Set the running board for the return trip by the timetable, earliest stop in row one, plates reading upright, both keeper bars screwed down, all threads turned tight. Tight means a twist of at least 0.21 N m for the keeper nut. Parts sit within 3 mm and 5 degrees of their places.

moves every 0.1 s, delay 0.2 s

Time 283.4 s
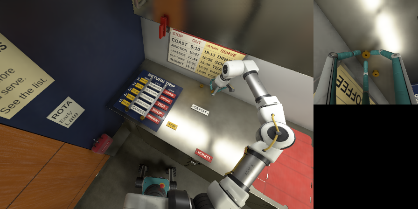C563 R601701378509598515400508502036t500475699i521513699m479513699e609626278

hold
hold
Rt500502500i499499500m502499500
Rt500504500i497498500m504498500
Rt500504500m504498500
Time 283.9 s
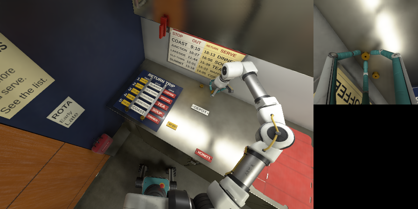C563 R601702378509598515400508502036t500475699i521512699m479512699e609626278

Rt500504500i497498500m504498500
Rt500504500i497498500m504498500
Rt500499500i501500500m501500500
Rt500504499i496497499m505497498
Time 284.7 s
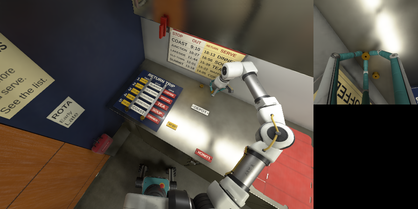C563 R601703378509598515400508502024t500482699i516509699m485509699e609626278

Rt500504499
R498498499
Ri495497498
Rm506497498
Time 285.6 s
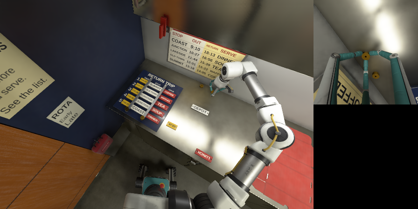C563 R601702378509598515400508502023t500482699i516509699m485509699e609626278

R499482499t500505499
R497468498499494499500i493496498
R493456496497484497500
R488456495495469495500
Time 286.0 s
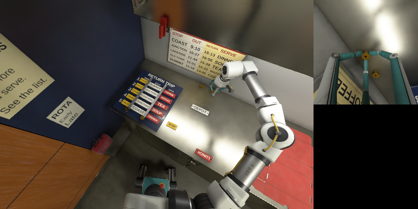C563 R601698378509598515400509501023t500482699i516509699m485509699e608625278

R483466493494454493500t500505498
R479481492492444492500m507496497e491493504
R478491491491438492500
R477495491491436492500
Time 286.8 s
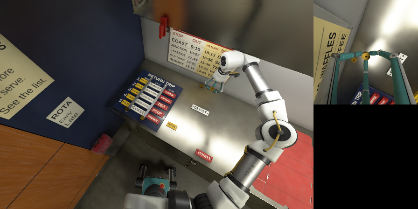C563 R590685373509599510458513410023t500482699i516509699m485509699e604619279

R477498491491435496500e495502505
R478498490491435496500e493500506
R478498490491435497500
R477499491490435497500
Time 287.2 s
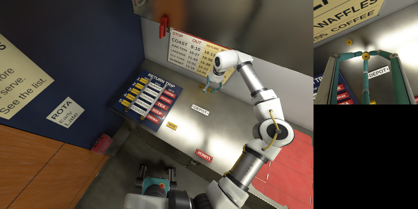C563 R583685370509599506532503405023t500482699i516509699m485509699e602619280

R477498491490435498500i492496497m507497498
R478498491490435499500
R478498491491435500500
R478499491491435500500e494502507
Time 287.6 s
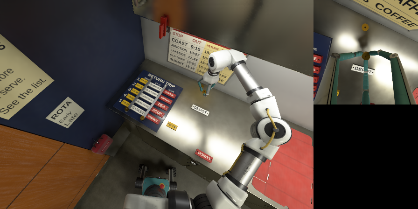C563 R576685367510599502588492453023t500482699i516509699m485509699e600620282

R477499491491435500500
R477498491490435501500
R478498491490435502500
R479499491490435502500
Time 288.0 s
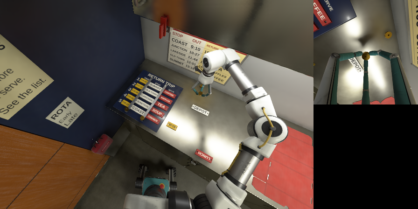C563 R568685364510599499596491528023t500482699i516509699m485509699e598620284

R478499491490436503500
R479499492491441503500
R482499493492451503500e492503506
R488498495495465502500
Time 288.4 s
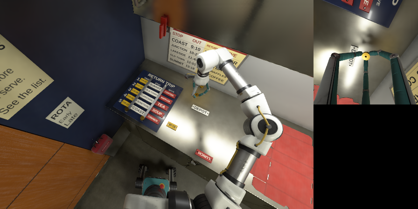C563 R561685361510599494543501590023t500482699i516509699m485509699e596622286

R493498496497480501500
R496498498
hold
hold
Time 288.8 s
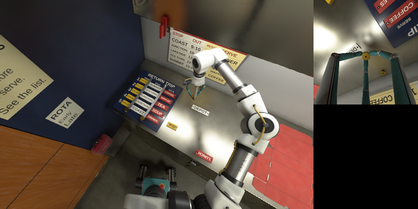C563 R558685359511599493514506599023t500482699i516509699m485509699e595621287

hold
B501502500
B506511500
B512524500
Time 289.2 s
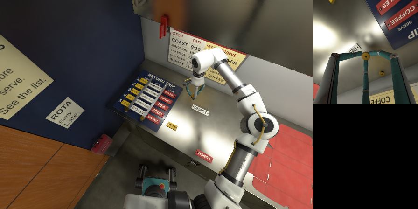C563 R557685359510599492513506599023t500482699i516509699m485509699e594621287

B518537500
B522546501
B525552501
B526554501
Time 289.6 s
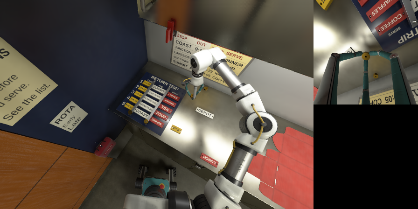C563 R554685359510599492513506599023t500482699i516509699m485509699e589621288

B526552501
B524548501
B521541501
B516532501
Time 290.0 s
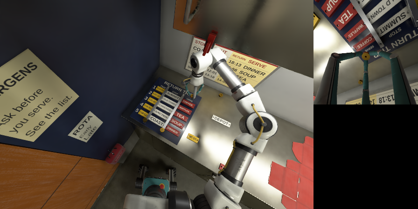C563 R558685359511599492513506599023t500482699i516509699m485509699e595621287

B510521501
B504509500
hold
hold
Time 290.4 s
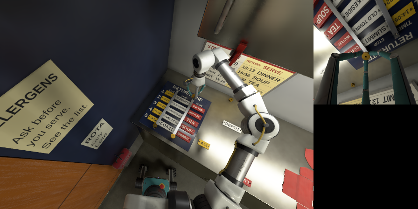C563 R560685359511599492513506599023t500482699i516509699m485509699e598621286

hold
hold
hold
hold
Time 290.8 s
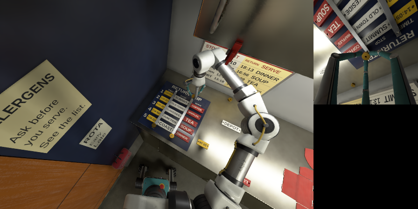C563 R558685359510599492513506599023t500482699i516509699m485509699e595621287

hold
hold
hold
R500502499
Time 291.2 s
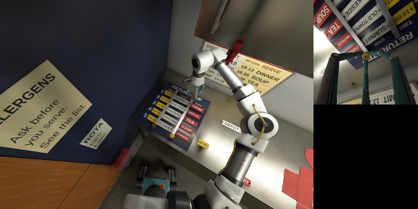C563 R558685359511599492513506599023t500482699i516509699m485509699e594621287

R502506499
R503509499
R503509499501500500500
R502506498
hold
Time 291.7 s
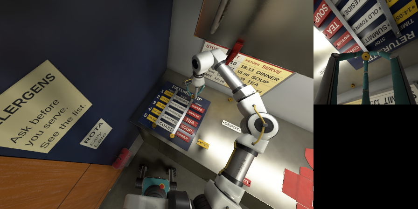C563 R559687359511599492513506599023t500482699i516509699m485509699e596622287

R500500499
hold
hold
hold
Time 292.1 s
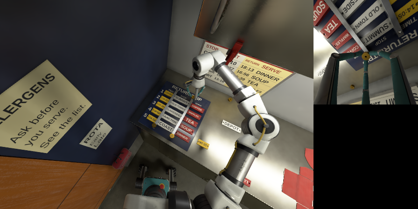C563 R559689359510599493513506599023t500482699i516509699m485509699e596623286

Rt500504499i491496497m507496498
hold
R497499499
hold
hold
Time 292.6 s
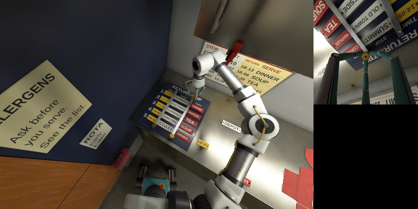C563 R559689359510599493513506599023t500482699i516510699m485509699e596623287

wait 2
R499500499
R499502499
R499504499
R499505499
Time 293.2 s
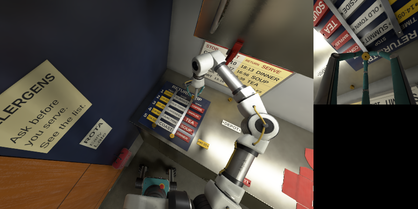C563 R559689359510599493513506599023t500482699i516510699m485509699e596623287

R499506499
R499506499
Ri492495497m509497497
hold
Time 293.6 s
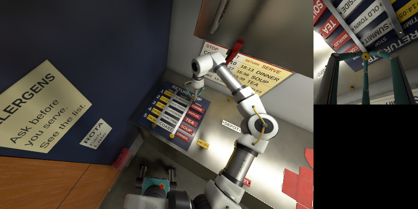C563 R559691359510599493513506599023t500482699i515509699m485509699e596624287

hold
hold
R499499499t500502500i496498499m504498499
R499499499500499501500t500499500i499500500m500499500
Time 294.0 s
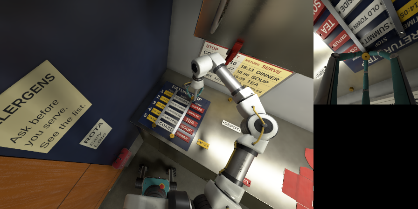C563 R559692359510599493513505599023t500482699i516509699m485509699e597625287

R499499498501495503500i501501500m499501500
R500498498502489505500t500499500i502501500m499501500
R501498498503485506500t500498500m499501500
R501499499503483506500t500499500
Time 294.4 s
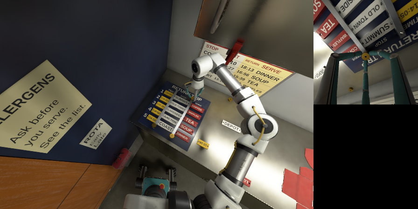C563 R559692359509599494510505599026t500481699i517510699m483510699e598625286

R501499498503482506500
R500499498503483506500t500499500m498501500
R500499498502488504500i501501500
Rt500498500
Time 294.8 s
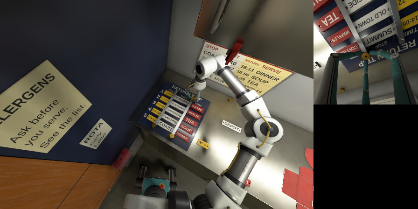C563 R559692359502600498490502599028t500479699i518510699m483510699e603627283

hold
Ri501501500m499500500
hold
hold
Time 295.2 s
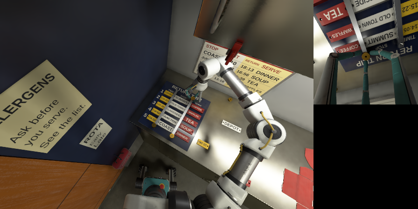C563 R559692359500600500482500598033t500477699i520512699m480511699e604628283

Rt500504500i497498500m504498500
hold
Rt500504500m504498500
Rt500504501i497498501m501500500
hold
Rt500501500i499500500m502499500
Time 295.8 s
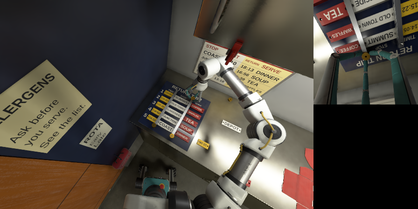C563 R559692359500600500482500598025t500483700i516510700m483510700e604628283

Rt500504498i494497498m508495498
Rt500508496i489493495m513492495
Rt500511496i487492494m515491494
Rt500507498i492495497m509494497
R499498499500513500500
R499498499500536500500e500497498
R499499499500558500500
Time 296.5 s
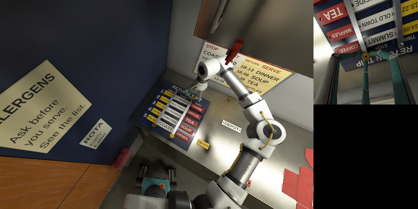C563 R559692359500600500483500598022t500483699i515509699m485509699e604628282

R498499499500570500500
R498499499500575500500
R498499499500576500500e499496499
R499499499500576500500
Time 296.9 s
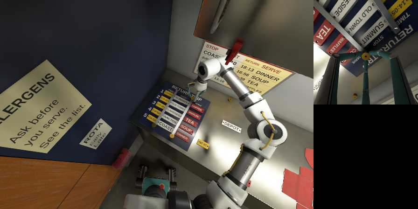C563 R559692359499600500555501584022t500483699i516509699m485509699e604626282

R499499499500576500500
R499499499500576500500e498492499
R499499499500577499500
R499499499500577499500
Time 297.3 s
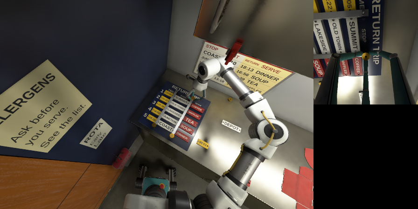C563 R559693360499600500598501522022t500483699i516509699m485509699e604624282

R499499500500577500500
R499499499500576500500
R499499499500576500500i490497497m508493497e497493499
R499499499500576500500
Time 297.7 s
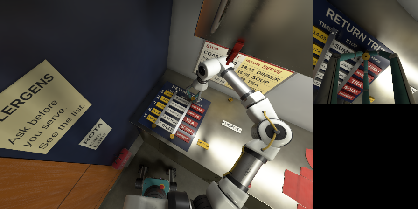C563 R559692359499600500578500437022t500483699i516509699m485509699e603620280

R499499499500577500500
R499499499499577500500e496494500
R499499499499576500500
R499499499500576500500
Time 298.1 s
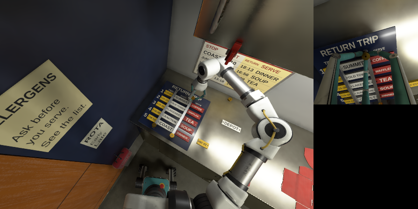C563 R559693360499600500501500400022t500483699i515509699m484509699e602619281

R499499499500576500500i491495497
R499499499500577500500
R499499499499577500500
R499499499499576500500e499504503
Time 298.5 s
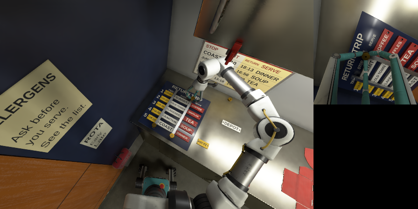C563 R559693360499600500416500445022t500483699i515509699m484509699e601616280

R499499499499576500500
R499499498500576500500
R499499498500577500500
R499499498500563500500t500508497i490495496m510493496
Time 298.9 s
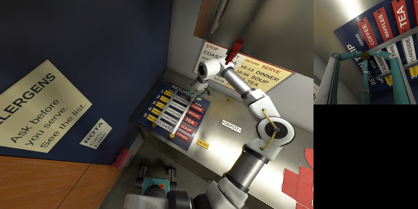C563 R559693359499600500402499520022t500483699i516509699m484509699e600615279

R499499499500540500500t500507498i492495497m509494497
hold
hold
Ri491496497
